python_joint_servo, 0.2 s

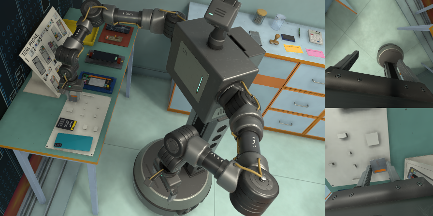R joints 87 39 -115 85 -63 0 -103, 546 -351 828, 0 0 -100, 86 -51 0, 42. L joints 114 53 -106 131 -84 13 166, 408 335 1039, 0 0 -100, 0 -100 0, 110. Torso joints 761. Base. Camera 738 650 2011, -39 -50 -77, -88 46 15
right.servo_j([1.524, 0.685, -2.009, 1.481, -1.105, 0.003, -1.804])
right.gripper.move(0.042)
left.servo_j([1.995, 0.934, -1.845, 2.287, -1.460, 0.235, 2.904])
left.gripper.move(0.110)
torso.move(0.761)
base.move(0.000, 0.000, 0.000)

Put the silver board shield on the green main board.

right.servo_j([1.554, 0.726, -2.035, 1.538, -1.098, 0.001, -1.785])
right.gripper.move(0.037)
left.servo_j([1.987, 0.933, -1.847, 2.289, -1.456, 0.225, 2.907])
torso.move(0.764)
